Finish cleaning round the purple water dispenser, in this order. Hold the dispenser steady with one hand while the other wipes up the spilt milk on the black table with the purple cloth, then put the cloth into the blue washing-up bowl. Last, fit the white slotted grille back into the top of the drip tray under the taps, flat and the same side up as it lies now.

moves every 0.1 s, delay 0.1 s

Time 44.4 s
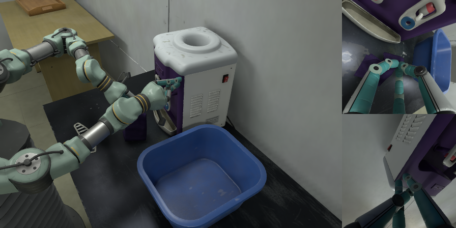C541 R506633436572503569431500572025t500534630i512512655m490505654e414634345 L467672446570571488570429489000t500505647i511497647m495497645e387629512

R497500498
R493500493i508501501
R487500484i506502501
R479498474500500500500i497500499 L499497498
R473498462499500501500i495500499 L499491495
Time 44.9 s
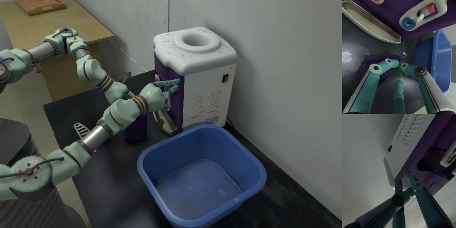C541 R504634435572504569431500572029t500534630i519513656m490505654e414637341 L467673447570571488570429489000t500505647i511497647m495497645e387629512

R471498454i494499499 L501484492500500499500
R470500446498500502500 L503472488500500497500
R471500442497500503500e496501433 L506461484500500495500
R471501439497500504500e493494431 L507450479499500494500
R471501438497500503500 L508443475499500493500
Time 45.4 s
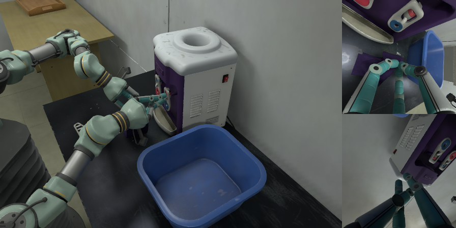C541 R492634414573507568431500573026t500534630i513513656m490505654e414643314 L468664443572569488568427489000t500505647i511497647m495497645e391630510

R471501437497500503500 L509440474499500492500
R471500438497500503500 L510440473499500492500
R471500438497499504500 L513443472499500492500
R471501438497499504500 L516448469499500493500
R471500438497500504500 L523457464499500493500
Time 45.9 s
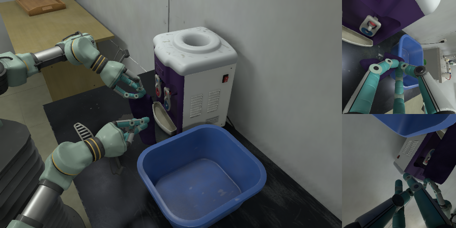C541 R478636384572514568432500573026t500534630i513512655m490505654e407640284 L474636430580559487558419490000t500505647i511497647m495497645e406629501

R472500438497500503500 L529467459499499493500
R472500438496500503500 L536476455499499493500
R472500438496500503500 L539481452499499493500
R473500442497500503500 L541484451499500494500
R476500449498500503500 L541486451499500494500
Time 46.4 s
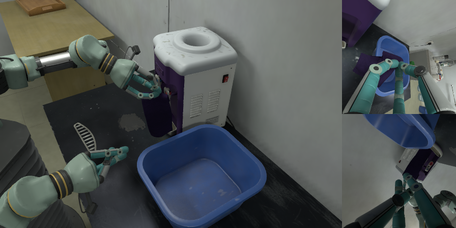C541 R467636359572521566432500573026t500534630i513512655m490505654e390631259 L488624414585551487551414492000t500505647i510497647m495497645e425627482

R481500462498500503500 L541492453
R487499475 L541500456
R493499487 L540513460501499501500
L539524463501499504500
L538533465501500507500
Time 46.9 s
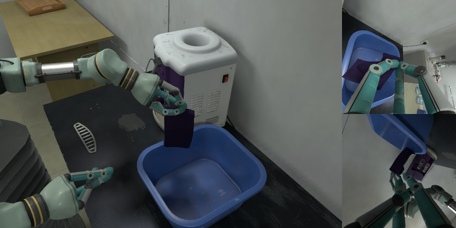C541 R460637342571525566432500574026t500534630i513512655m490505654e376624247 L509624391586549487548413492000t500505647i510497647m495497645e437629459

L536538467501500509500
L531543472501500509500
L525547478501500508500
L517554486501500508500
L509560493501500507500
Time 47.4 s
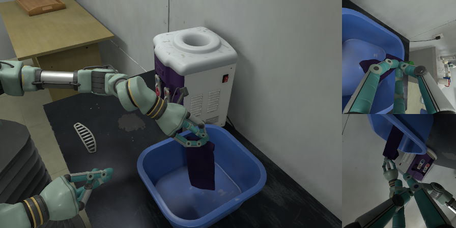C541 R460637342571525566432500574026t500534630i513512655m490505654e376624247 L523643377579560489560420491000t500505647i510497647m495497645e441632440

L503563498501500507500
L500564500501500506500
L499560501500500506500
L499554501500500505500
L498540501500500504500
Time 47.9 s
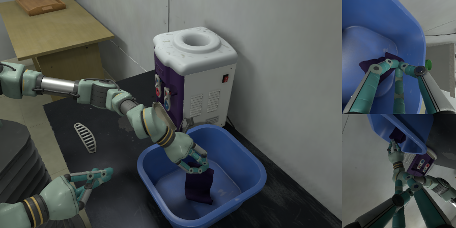C541 R460637342571525566432500573026t500534630i513512655m490505654e376624247 L525671376572568490568427490000t500505647i510497647m495497645e439644436

L498527501
L498513501500500501500
hold
hold
hold
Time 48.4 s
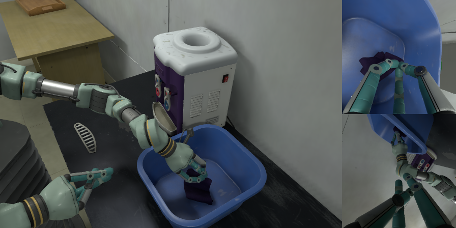C541 R460637342571525566432500573026t500534630i513512655m490505654e376624247 L525681376570570490570429490000t500505647i510497647m495497645e438649436

hold
hold
R500499502 L499498501
L499498502
hold
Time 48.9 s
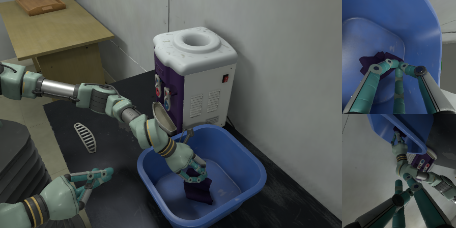C541 R460637342571525566432500573026t500534630i513512655m490505654e376624247 L525681376570571490570429490000t500505647i510497647m495497645e438649436

hold
hold
hold
hold
hold
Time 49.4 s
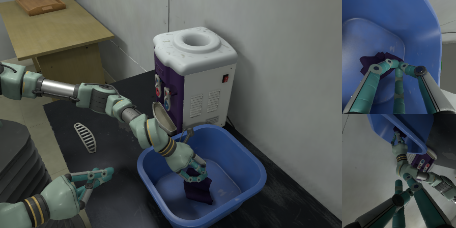C541 R460637342571525566432500573026t500534630i513512655m490505654e376624247 L525681376570571490570429490000t500505647i510497647m495497645e438649436

hold
hold
hold
hold
hold
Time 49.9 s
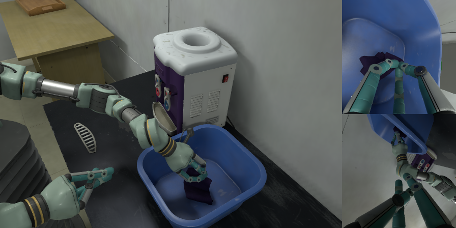C541 R460637342571525566432500573026t500534630i513512655m490505654e376624247 L525681376570571490570429490000t500505647i510497647m495497645e438649436

hold
hold
hold
hold
hold
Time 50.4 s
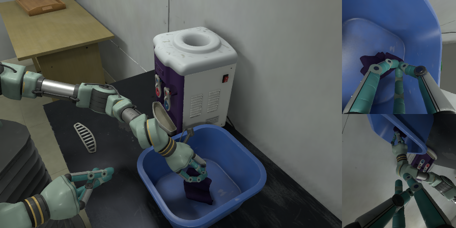C541 R460637342571525566432500573026t500534630i513512655m490505654e376624247 L525681376570571490570429490000t500505647i510497647m495497645e438649436

hold
hold
hold
hold
hold
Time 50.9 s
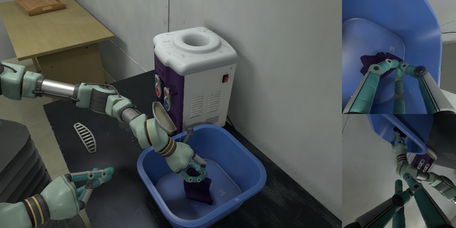C541 R460637342571525566432500573026t500534630i513512655m490505654e376624247 L525681376570571490570429490000t500505647i510497647m495497645e438649436

hold
hold
hold
hold
hold
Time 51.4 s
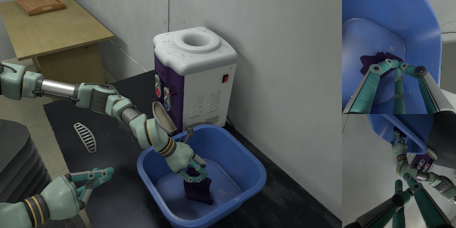C541 R460637342571525566432500573026t500534630i513512655m490505654e376624247 L525681376570571490570429490000t500505647i510497647m495497645e438649436

hold
hold
hold
hold
hold
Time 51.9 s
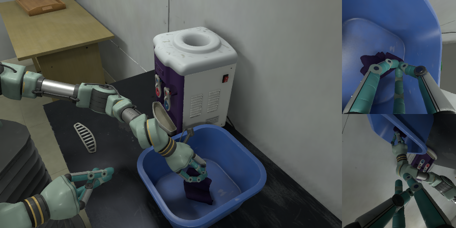C541 R460637342571525566432500573026t500534630i513512655m490505654e376624247 L525681376570571490570429490000t500505647i510497647m495497645e438649436

hold
hold
hold
hold
hold
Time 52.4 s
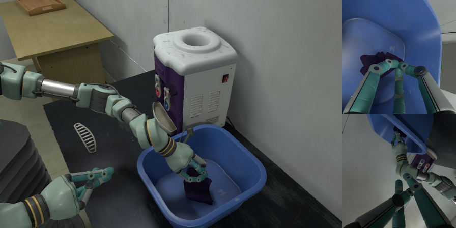C541 R460637342571525566432500573026t500534630i513512655m490505654e376624247 L525681376570571490570429490000t500505647i510497647m495497645e438649436

hold
hold
hold
hold
hold
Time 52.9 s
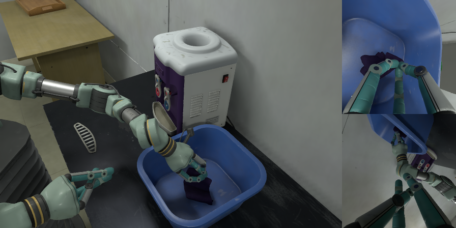C541 R460637342571525566432500573026t500534630i513512655m490505654e376624247 L525681376570571490570429490000t500505647i510497647m495497645e438649436

hold
hold
hold
hold
hold
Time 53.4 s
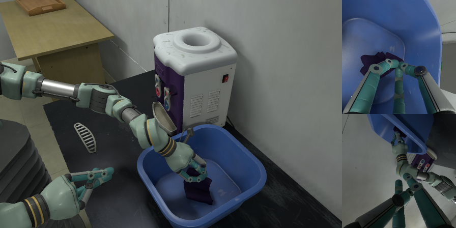C541 R460637342571525566432500573026t500534630i513512655m490505654e376624247 L525681376570571490570429490000t500505647i510497647m495497645e438649436

hold
hold
hold
hold
hold
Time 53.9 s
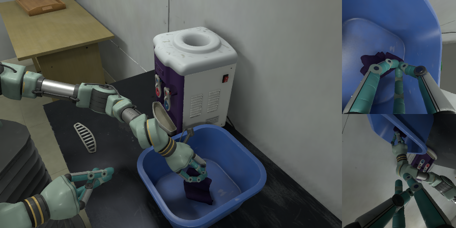C541 R460637342571525566432500573026t500534630i513512655m490505654e376624247 L525681376570571490570429490000t500505647i510497647m495497645e438649436

hold
hold
hold
hold
hold
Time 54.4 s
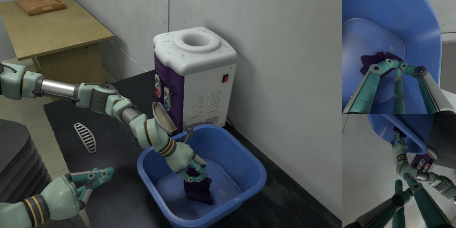C541 R460637342571525566432500573026t500534630i513512655m490505654e376624247 L525681376570571490570429490000t500505647i510497647m495497645e438649436

hold
hold
hold
L499499500
L499501500t500479484i470514476m524515478
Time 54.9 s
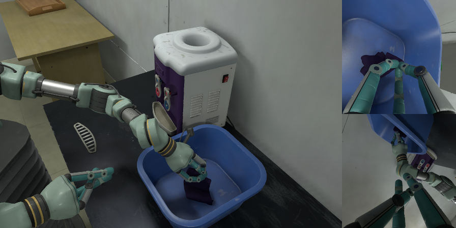C541 R460637342571525566432500573026t500534630i513512655m490505654e376624247 L525681376570571490570429490000t500505647i510497647m495497645e438649436

L499504500t500501495i490503491m504503493
L498506501t500523501i514489499m481490501
L498506501t500526501i521485500m475485502
L498504501t500526502i525482502m472483504
L499502501i514491502m485491502
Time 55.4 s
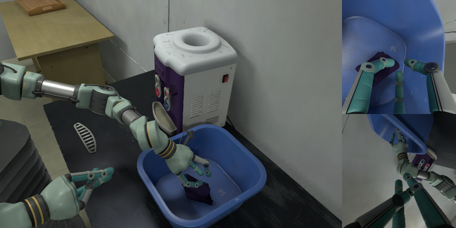C541 R460637342571525566432500573026t500534630i513512655m490505654e376624247 L525683376570571490570429490026t500522647i518490645m482490645e438650436

Li504497500m495497500
L499499500
Li499501500
Lm501500500
hold
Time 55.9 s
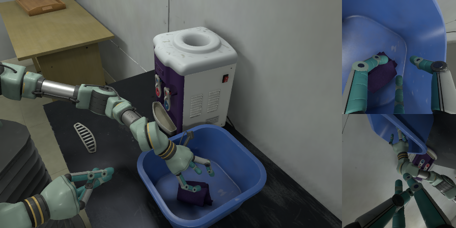C541 R460637342571525566432500573026t500534630i513512655m490505654e376624247 L525684376570571490570429490056t500536647i531482646m468482646e438650436

hold
R499496501e502496501 L499495501e500497496
R499490501e502490501 L499489501e500491496
R498481501e502483501 L498482501e500483496
R498475501e501476501 L498475501e500476497
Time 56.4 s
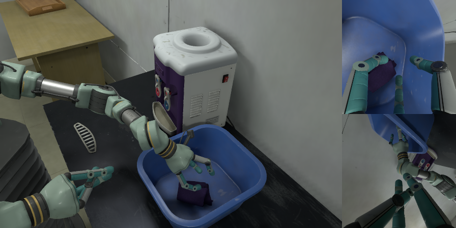C541 R460635342571525566432500573026t500534630i513512655m490505654e376623247 L525682376570571490570429490055t500536647i531482647m469482646e437649436

R498469501e502471501 L498469501e501472497
R499466501e502468501 L499465501e502470497
R499470501e502471501 L499469501e501473496
R499472501e502472501 L499471500e501473496
R499474501e502474501 L498474500e500474496
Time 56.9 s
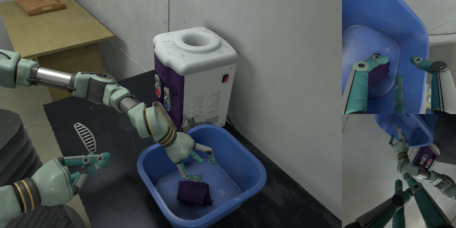C541 R460622342571525566432500573026t500534630i513512655m490505654e376611247 L525669376570570490570429490055t500536647i531482647m469482646e438637436

R499472501e502473501 L498472500e501473497
R498474501e502475501 L498474501e500475497
R498474501e502475501 L499474501e500474496
R498473501e502474501 L499473501e500473496
R499471501e502472501 L499471500e501472496
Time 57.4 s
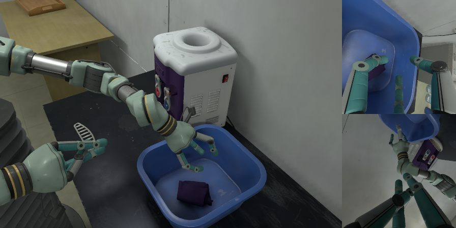C541 R460610342571525566432500573026t500534630i513512655m490505654e376599247 L525658376570571490570429490055t500536647i531482647m469482646e438626436

R499473501e502474501 L498473501e501474496
R499476501e502477501 L498476501e500475496
R499482501e502482501 L498481501e499478496
R499488501 L499488501
hold
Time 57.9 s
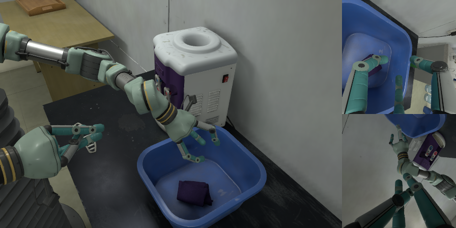C541 R460600342571525566432500573026t500534630i513512655m490505654e376588247 L525647376570571490570429490055t500536647i531482647m469482646e437614436

hold
hold
L499496500
hold
hold
